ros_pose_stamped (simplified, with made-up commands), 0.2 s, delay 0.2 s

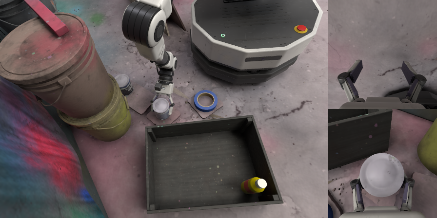R 426 -432 67, 74 -19 -64, -25 -97 0, 70. L 563 248 147, 0 0 -100, 0 -100 0, 96. Camera 808 -330 793, -47 -11 -87, -2 99 -11
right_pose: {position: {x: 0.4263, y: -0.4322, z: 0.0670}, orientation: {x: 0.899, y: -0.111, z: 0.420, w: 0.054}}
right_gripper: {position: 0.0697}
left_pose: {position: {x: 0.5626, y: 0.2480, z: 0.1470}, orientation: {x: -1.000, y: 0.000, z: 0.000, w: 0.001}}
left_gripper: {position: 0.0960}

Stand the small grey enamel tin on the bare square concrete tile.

right_pose: {position: {x: 0.4252, y: -0.4324, z: 0.0505}, orientation: {x: 0.900, y: -0.112, z: 0.418, w: 0.054}}
right_gripper: {position: 0.0599}
left_pose: {position: {x: 0.5626, y: 0.2479, z: 0.1469}, orientation: {x: -1.000, y: 0.000, z: 0.000, w: 0.000}}
